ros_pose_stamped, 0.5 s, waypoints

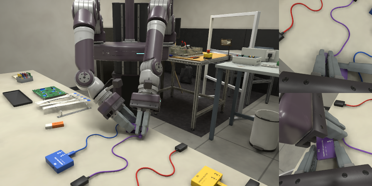R 543 53 24, 16 74 -66, 98 -22 -2, 44. L 592 85 24, 59 -14 -80, -23 -97 0, 9. Camera 1164 95 344, -95 -3 -31, -3 100 1
right_pose: {position: {x: 0.5435, y: 0.0530, z: 0.0238}, orientation: {x: -0.713, y: -0.565, z: -0.319, w: 0.265}}
right_gripper: {position: 0.0436}
left_pose: {position: {x: 0.5921, y: 0.0848, z: 0.0242}, orientation: {x: 0.941, y: -0.111, z: 0.317, w: 0.039}}
left_gripper: {position: 0.0094}

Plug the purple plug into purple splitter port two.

right_pose: {position: {x: 0.5492, y: 0.0514, z: 0.0229}, orientation: {x: -0.725, y: -0.554, z: -0.321, w: 0.253}}
right_gripper: {position: 0.0338}
left_pose: {position: {x: 0.5854, y: 0.0867, z: 0.0244}, orientation: {x: 0.943, y: -0.111, z: 0.310, w: 0.038}}
left_gripper: {position: 0.0000}
